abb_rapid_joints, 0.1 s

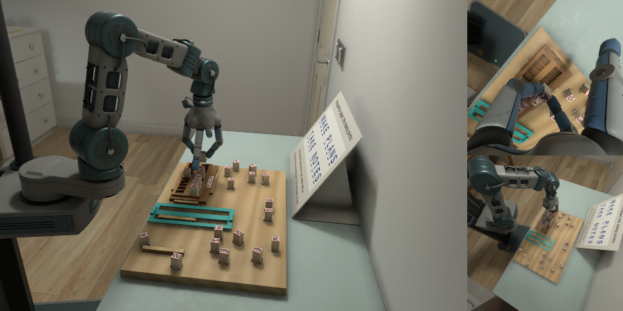R joints 20 -54 6 115 0 59 48, 486 129 111, 0 0 -100, 97 -24 0, 16, tips 0 -18 157, 120 0 141, 0 17 158, -120 0 142. Torso joints 541. Base. Camera 427 -978 635, 13 89 -43, 99 -12 3
MoveAbsJ [19.6,-54.0,5.9,115.2,-0.1,58.8,48.1], vmax, fine, tool0;
g_MoveTo 16.4;
Set_thumb [0.0,-18.4,157.3];
Set_index [120.4,0.0,141.5];
Set_middle [0.0,16.9,157.5];
Set_ring [-119.6,0.0,142.2];
Set_torso [540.9];
Set_base [0.0,0.0,0.0];

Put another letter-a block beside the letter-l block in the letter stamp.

MoveAbsJ [19.6,-54.0,6.7,116.0,-0.1,57.3,48.1], vmax, fine, tool0;
g_MoveTo 12.6;
Set_thumb [0.0,-17.0,156.6];
Set_index [120.3,0.0,141.7];
Set_middle [0.0,14.7,156.6];
Set_ring [-119.8,0.0,141.8];
